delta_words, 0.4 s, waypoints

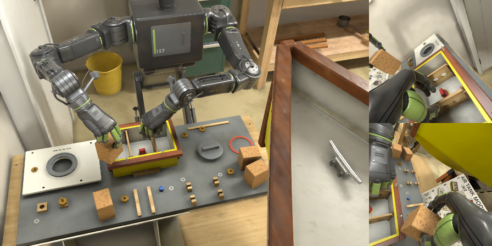R -237 845 782, 0 100 0, 88 0 -48, 48, tips 15 15 124, 24 78 125, 6 78 126, -10 43 56, -22 42 50. L -108 959 923, -5 100 1, 96 4 29, 24, tips 15 -28 124, 24 -66 125, 6 -66 125, -10 -41 65, -21 -39 59. Base. Camera 1095, 1 70 71, 100 -1 0

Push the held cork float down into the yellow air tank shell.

R right 8 down 5 away 44 ccw 22 close 14t501520496i500491499m500491498r500499500l501499500 L right 75 up 40 near 12 tipaway 0t500500500i500499500m500500500r500501501l500500500 B500500500
